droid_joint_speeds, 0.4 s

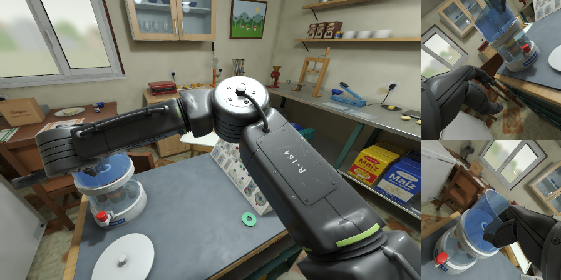R joints 116 4 -104 91 63 -70 89, 558 112 262, 24 3 -97, 96 13 25, 0, tips 13 32 104, 18 43 106, 3 41 105, -10 43 102, -23 50 92. L joints 103 99 -108 124 83 -31 2, 460 349 158, 28 -12 -95, -87 39 -31, 40, tips 12 -13 104, 20 -66 105, 5 -65 105, -9 -33 56, -18 -32 50. Torso joints 691. Base. Head -26 32. Camera 134 -36 563, 76 -37 -53, -44 -90 0

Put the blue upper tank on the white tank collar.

[-0.04, -0.01, -0.02, 0.01, -0.05, 0.01, 0.04, 1.00, 0.000, 0.000, 0.000, 0.000, 0.000, 0.000, 0.000, 0.000, 0.000, 0.000, 0.000, 0.000, 0.000, 0.000, 0.000, 0.00, 0.00, 0.00, 0.00, 0.00, 0.00, 0.00, 0.50, 0.000, 0.000, 0.000, 0.000, 0.000, 0.000, 0.000, 0.000, 0.000, 0.000, 0.000, 0.000, 0.000, 0.000, 0.000, 0.000, 0.000, 0.000, 0.000, 0.00, 0.00]
